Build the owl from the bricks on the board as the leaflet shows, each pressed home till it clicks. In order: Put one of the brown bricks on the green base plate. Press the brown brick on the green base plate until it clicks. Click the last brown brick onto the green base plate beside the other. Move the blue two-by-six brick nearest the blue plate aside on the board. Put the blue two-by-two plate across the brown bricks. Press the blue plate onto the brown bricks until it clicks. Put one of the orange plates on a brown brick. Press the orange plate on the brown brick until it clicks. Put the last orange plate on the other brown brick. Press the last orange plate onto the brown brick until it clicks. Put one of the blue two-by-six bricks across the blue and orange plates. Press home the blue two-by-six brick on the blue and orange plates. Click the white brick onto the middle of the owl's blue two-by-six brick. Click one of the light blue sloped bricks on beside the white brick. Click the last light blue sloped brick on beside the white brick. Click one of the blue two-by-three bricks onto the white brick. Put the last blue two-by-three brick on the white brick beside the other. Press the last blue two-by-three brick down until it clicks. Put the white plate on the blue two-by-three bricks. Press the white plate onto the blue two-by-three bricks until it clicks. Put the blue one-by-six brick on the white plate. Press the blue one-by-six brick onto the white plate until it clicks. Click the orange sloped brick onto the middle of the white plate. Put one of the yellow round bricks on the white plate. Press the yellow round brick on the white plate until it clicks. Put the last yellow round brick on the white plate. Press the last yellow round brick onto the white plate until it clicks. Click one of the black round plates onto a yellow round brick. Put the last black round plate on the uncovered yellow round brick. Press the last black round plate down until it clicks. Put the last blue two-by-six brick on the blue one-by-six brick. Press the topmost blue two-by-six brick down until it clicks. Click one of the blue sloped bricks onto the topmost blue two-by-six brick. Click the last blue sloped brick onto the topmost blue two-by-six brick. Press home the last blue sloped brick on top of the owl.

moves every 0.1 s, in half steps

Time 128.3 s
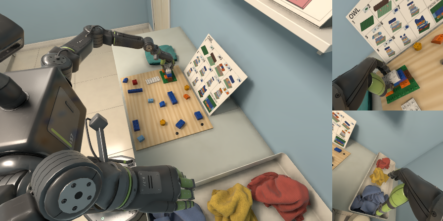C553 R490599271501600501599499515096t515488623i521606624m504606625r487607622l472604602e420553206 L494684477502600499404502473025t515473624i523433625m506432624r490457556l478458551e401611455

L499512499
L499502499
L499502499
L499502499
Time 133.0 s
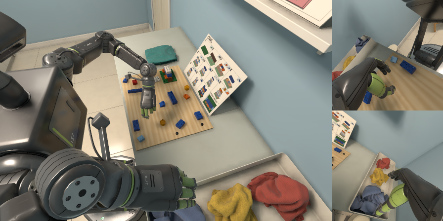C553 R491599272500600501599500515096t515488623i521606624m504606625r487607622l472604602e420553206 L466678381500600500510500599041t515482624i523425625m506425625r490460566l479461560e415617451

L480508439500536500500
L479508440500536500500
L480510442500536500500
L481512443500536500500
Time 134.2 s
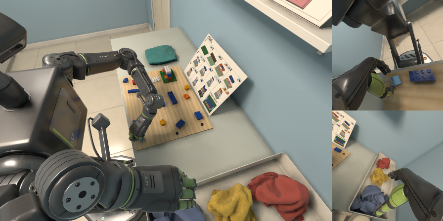C553 R491599272500600501599500515096t515488623i521606624m504606625r487607622l472604602e420553206 L457688354499600500578500563041t515482624i523425625m506425625r490460566l479461560e443628430

hold
hold
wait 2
L499500501
L497500503
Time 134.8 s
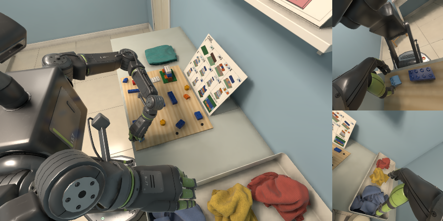C553 R491599272500600501599499515096t515488623i521606624m504606625r487607622l472604602e420553206 L457688354499600500579501561041t515482624i523425625m506425625r490460566l479461560e444629429

L497500503
hold
hold
L500512500500500497500i500499500m500499500
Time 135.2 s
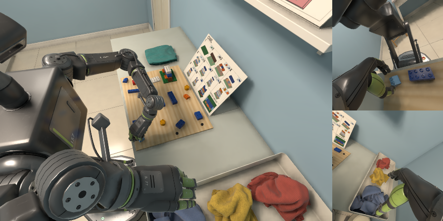C553 R491599272500600501599500515096t515488623i521606624m504606625r487607622l472604602e420553206 L457688354499600500579501561041t515482624i523425625m506425625r490460566l479461560e443629429

L501526499
L499530499
L499528499
L499520501
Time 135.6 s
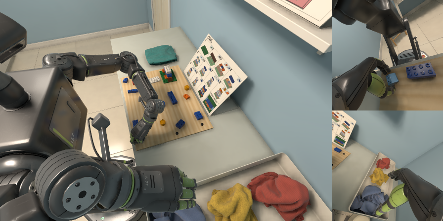C553 R491599272500600501599500515096t515488623i521606624m504606625r487607622l472604602e420553206 L458695353500600500579500561042t515482624i523425625m506424625r490460566l479461560e443632428

L499514501
L499506501
hold
hold
Lt500495500i500505500m500504500
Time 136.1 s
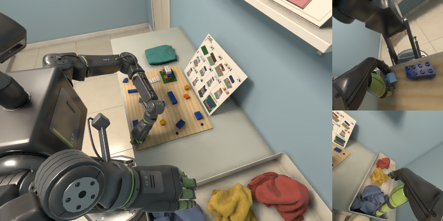C553 R491599272500600501599500515096t515488623i521606624m504606625r487607622l472604602e420553206 L458697353501600500579500561042t515482624i523425625m506424625r490460566l479461560e443633428

hold
Li500505500m500504500
Lt500496500i500505500m500504500
Li500505500m500504500
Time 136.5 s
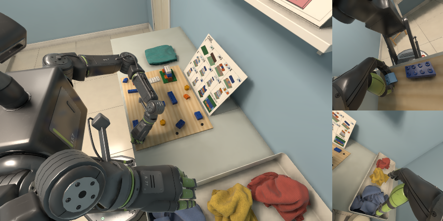C553 R491599272500600501599500515096t515488623i521606624m504606625r487607622l472604602e420553206 L458697353501600500579500561030t515476624i523431625m506430625r490460566l479461560e443633428

Lt500496500i500505500m500504501
Lt500501500i501500500m500504501
Lt500495499i500503499m500501499
Lt501482495i499509497m500506497r500500498l500499498
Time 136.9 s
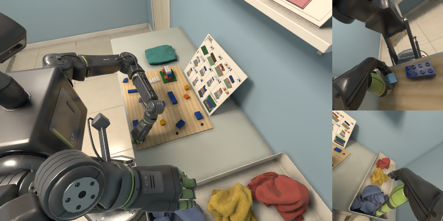C553 R491599272500600501599500515096t515488623i521606624m504606625r487607622l472604602e420553206 L458697353501600500579500561028t515476624i524433625m506432625r490460566l479461559e443633428

Lt503470490i498515496m500511495r500500497l500500497
L497492500t504468488i498516495m500514494r500500497l501500497
L497478503i498517494m499515494r500500497l501500498
L500470508500492500500r500500497l501499498
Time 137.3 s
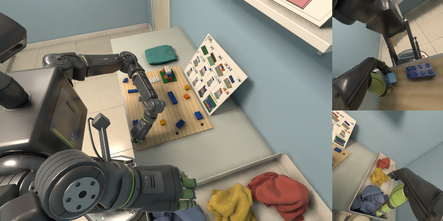C553 R491599272500600501599500515096t515488623i521606624m504606625r487607622l472604602e420553206 L458695354501600500579499561025t515474624i524433625m506432625r490460563l479461556e443632428

L504468518500480500500r500500497l500500498
L508470528500472500500i497517495r500500497l500500498
L512474538500466500500
L516478548500464500500r500499497l500499498
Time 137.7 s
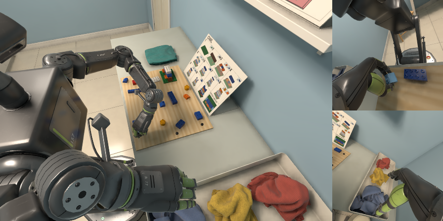C553 R491599272500600501599500515096t515488623i521606624m504606625r487607622l472604602e420553206 L460688361501600500563499578025t515473624i524433626m505433625r490460559l479460554e437628435

L517480556500462500500e454472544
L517480558500462500500
L520482558500464500500i498518494r499499499l500499499
L519486557500464500500
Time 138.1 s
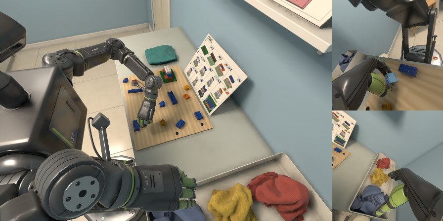C553 R491599272500600501599500515096t515488623i521606624m504606625r487607622l472604602e420552206 L465684373500600500538500592025t515474624i524433626m505433625r490459557l478459552e427623444

L520486558500464500500
L519486560500464500500r500499499l500499499
L519488560500462500500
L520490558500464500500
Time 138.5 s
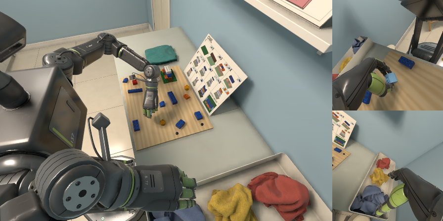C553 R491599272500600501599500515096t515488623i521606624m504606625r487607622l472604602e420553206 L469682387500600500511500599025t515474624i524433625m506433625r490458556l478458551e416618450

L520490558499464499500
L520490558500462497500
L520490558501462499500
L519490557500464500500
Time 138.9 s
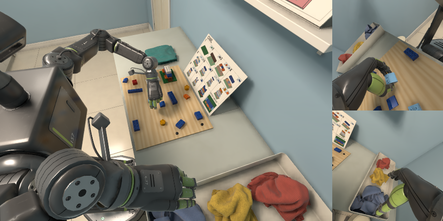C553 R491599272500600501599500515096t515488623i521606624m504606625r487607622l472604602e420553206 L474680398501600500486500599025t515474624i524433625m506433625r490458556l478458551e408615453

L520490558500464500500
L521490560500464500500
L520492558500464500500
L520494558500462500500
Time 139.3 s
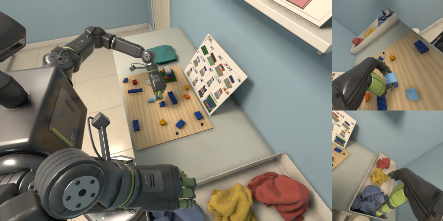C553 R491599272500600501599500515096t515488623i521606624m504606625r487607622l472604602e420552206 L479678413500600500456500590025t515474624i524433625m506433625r490458556l478458551e402612455

L520492558501462499500
L520492558501464499500
L520494558500464500500
L520494558500464500500
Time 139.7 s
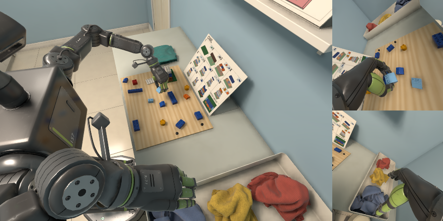C553 R491599272500600501599499515096t515488623i521606624m504606625r487607622l472604602e420552206 L484677426500600500432500573025t515474624i524433625m506433625r490458556l478458551e398610456

L520494558500464500500
L520494558500464500500
L520494558501462499500
L520494558501462499500e499492501
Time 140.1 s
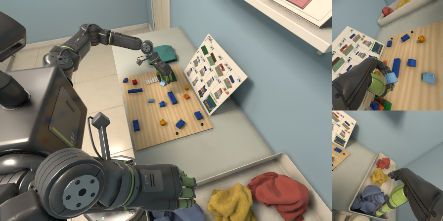C553 R491599272500600501599499515096t515488623i521606624m504606625r487607622l472604602e420552206 L488676438501600500416500554025t515474624i524433625m506433625r490458556l478458551e397609456

L520494558500464500500e504488501
L522494557500464500500e506494500
L520494556501462499500
L517496553501462499500
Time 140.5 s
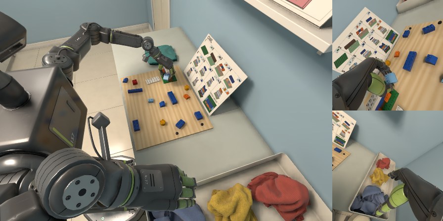C553 R491599272500600501599499515096t515488623i521606624m504606625r487607622l472604602e420553206 L493676452501600500403501525025t515474624i524433625m506433625r490458556l478458551e398608456

L517496550500464500500
L516498543500464500500
L513498537501464499500
L511498531501464499500
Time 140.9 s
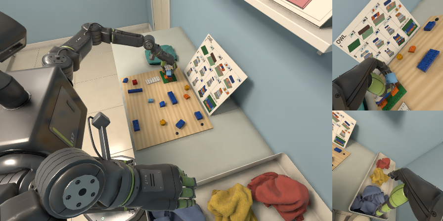C553 R491599272500600501599499515096t515488623i521606624m504606625r487607622l472604602e420553206 L497676462501600500400501497025t515474624i524433625m506433625r490458556l478458551e399608456

L508498526500462500500
L507500519500466500500
L504500513500476500500
L501500507500486500500
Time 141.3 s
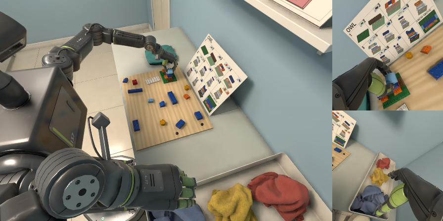C553 R491599272500600501599500515096t515488623i521606624m504606625r487607622l472604602e420553206 L498676466501600500403501476025t515474624i524433625m506433625r490458556l478458551e401609456

L500498503
hold
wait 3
L499496496
L497496494
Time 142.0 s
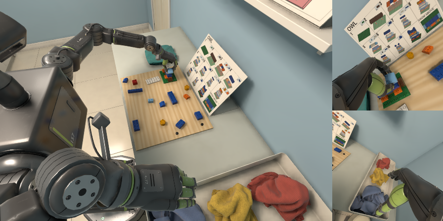C553 R491599272500600501599500515096t515488623i521606624m504606625r487607622l472604602e420553206 L498676466501600500403501475025t515474624i524433625m506433625r490458556l478458551e401609456

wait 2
L499498499
hold
L499502499500498500500i497519494r500499500
L496510501500496500500
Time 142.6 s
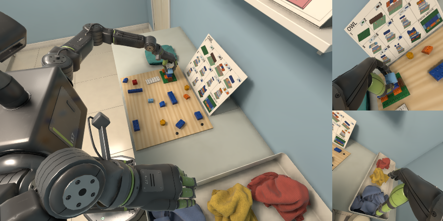C553 R491599272500600501599500515096t515488623i521606624m504606625r487607622l472604602e420553206 L498677466501600500403501474025t515474624i524433625m506433625r490458556l478458551e401609456

L496516501500494500500
L496520501
L497520500499498499500
L497514500
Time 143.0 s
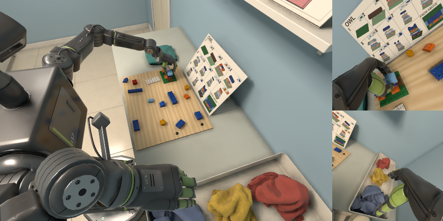C553 R491599272500600501599500515096t515488623i521606624m504606625r487607622l472604602e420553206 L498681467501600499404501471025t515474624i524433626m505433625r490457556l478458551e402610455

L497508500
hold
L499498499
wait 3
L497496500
hold
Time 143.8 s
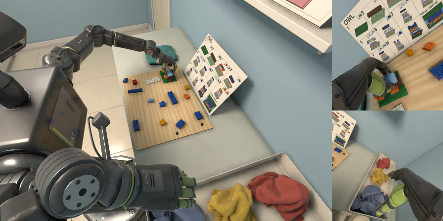C553 R491599272500600501599500515096t515488623i521606624m504606625r487607622l472604602e420553206 L497683467501600499404501471025t515474624i524433626m505433625r490457556l478458551e402610455

L497498500
L499500501496500499500
L499502501493500498500
L497506500493500498500
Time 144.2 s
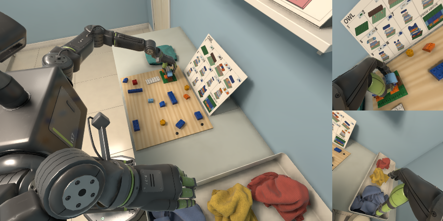C553 R491599272500600501599499515096t515488623i521606624m504606625r487607622l472604602e420553206 L497683467502600496404501471025t515474624i524434626m505433624r490457556l478458551e402611455

L497510500496500499500
L497512500497500500500
L497514500
L499512499
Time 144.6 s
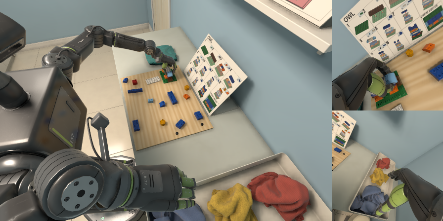C553 R491599272500600501599499515096t515488623i521606624m504606625r487607622l472604602e420553206 L498684467503600494404501471025t515474624i523434626m505433624r490457556l478458551e402611455

hold
L497506500
L497502500
hold
hold
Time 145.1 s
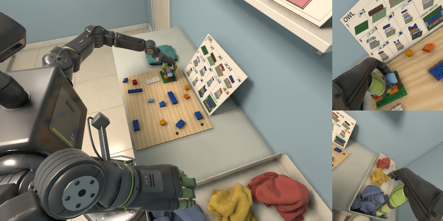C553 R491599272500600501599499515096t515488623i521606624m504606625r487607622l472604602e420553206 L498684467503600494404501471025t515474624i523434626m505433624r490457556l478458551e402611455

hold
L499498499
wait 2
Li497518493m500513495
Lt502480495i498511497m500508498
L499500499t500497500i500502500m500502500
Lt500502500i501498500m500498500
Lt500503500i501496500m500496500
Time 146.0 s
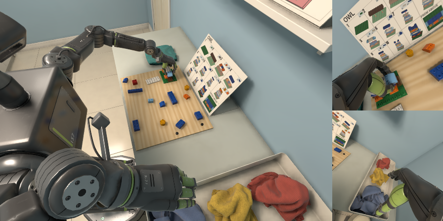C553 R491599272500600501599499515096t515488623i521606624m504606625r487607622l472604602e420553206 L498684467502600494404501471030t515476624i523432626m506431625r490457556l478458551e402611455

Lt500507500i500492500m500492500r500501501l500501501
Li500492500m500492501r500502504l501502504
L499498499t500503500i500496500m500497501l500501503
Lr500501507l501502505
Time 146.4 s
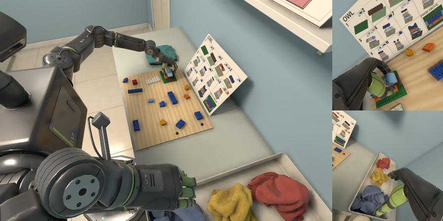C553 R491599272500600501599500515096t515488623i521606624m504606625r487607622l472604602e420553206 L497684467502600494404500471042t515482624i524424626m506424626r490459560l478459554e402611455

L499490499l500500503
L499476499r500500504l500500503
L493462493m501500500r500500502l500500502
L482454476500502500500
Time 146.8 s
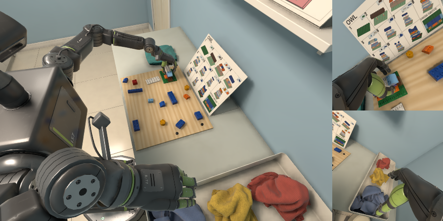C553 R491599272500600501599500515096t515488623i521606624m504606625r487607622l472604602e420553206 L497679466502600494404500471041t515482624i524425626m506425626r490460565l478460558e401610456

L470458454500504500500r500500501
L456476431503506500500l501500501
L447494415503508500500
L444506410501508501500l500501501
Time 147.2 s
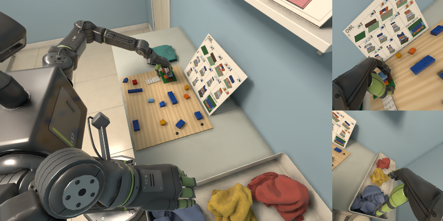C553 R491599272500600501599500515096t515488623i521606624m504606625r487607622l472604602e420553206 L488675453502600496403501475041t515482624i524425626m507425626r490459566l479460559e391605457

L444514410501508501500
L442520411503510503500
L445522414503510503500
L449526418501510501500
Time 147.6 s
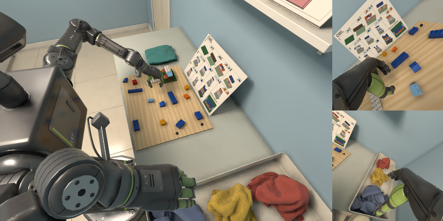C553 R491599272500600501599500515096t515488623i521606624m504606625r487607622l472604602e420553206 L475680432501600498401500483041t515482624i524425626m507425626r490460566l478461560e386603457

L453530428501510501500
L463530441503508500500
L474528456503508500500
L482524473501506501500
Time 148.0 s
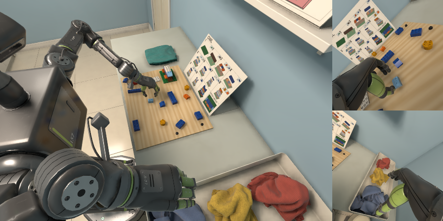C553 R491599272500600501599499515096t515488623i521606624m504606625r487607622l472604602e420553206 L468687420500600500401500489041t515482624i524425626m507425626r490460566l478461560e386605457

L490518487501504501500
L497510494
hold
hold
hold
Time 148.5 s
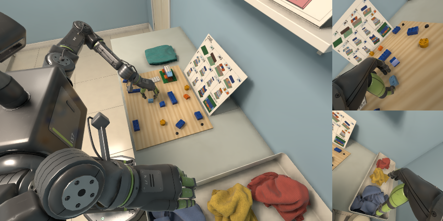C553 R491599272500600501599499515096t515488623i521606624m504606625r487607622l472604602e420553206 L467689419500600500400500490041t515482624i524425626m507425626r490460566l478461560e387606457

hold
hold
L500498503
hold
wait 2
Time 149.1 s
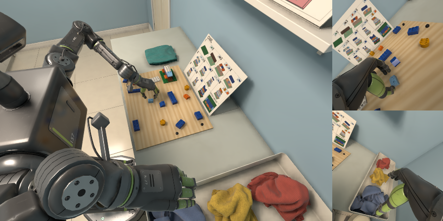C553 R491599272500600501599499515096t515488623i521606624m504606625r487607622l472604602e420553206 L467689420500600500400500490041t515482624i524425626m507425626r490460566l478461560e387606457

L500512500t500501500m500499500
L500524500
L499528499
L499526499
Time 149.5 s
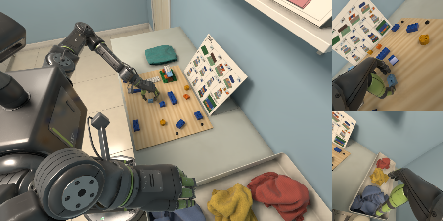C553 R491599272500600501599499515096t515488623i521606624m504606625r487607622l472604602e420553206 L467694420500600500400500490043t515482624i524425626m507424626r490460566l478461560e388608456

L500520500
L500512500499500501500
L499506499
hold
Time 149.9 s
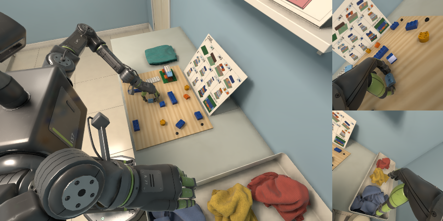C553 R491599272500600501599499515096t515488623i521606624m504606625r487607622l472604602e420553206 L467697420499600500400499490043t515482624i524425626m507424626r490460566l478461560e389609456

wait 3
Lt500495500i500506500m500506500
hold
Lt500495500i500507500m500506500
Lt500496500i500507500m500506500
